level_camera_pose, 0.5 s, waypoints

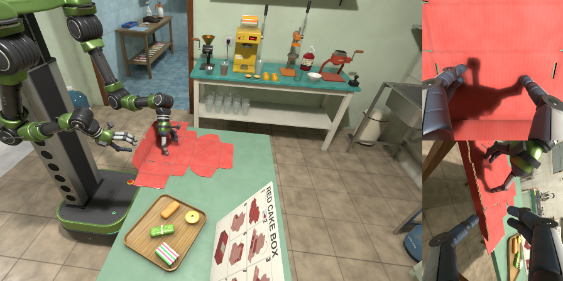R -348 660 795, 86 50 14, 52 -84 -18, 50, tips 0 -34 145, 12 33 146, -12 33 146. L -182 734 897, 20 98 -2, -21 2 -98, 99, tips 0 60 146, 12 -53 147, -12 -59 147. Base. Camera 1534, 2 61 79, 100 -4 0
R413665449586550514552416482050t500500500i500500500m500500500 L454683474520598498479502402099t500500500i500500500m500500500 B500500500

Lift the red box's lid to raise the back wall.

R414665449586550514552416482050i500499500m500499500 L454685475520598498478502402089t500494500i500499500m500506500
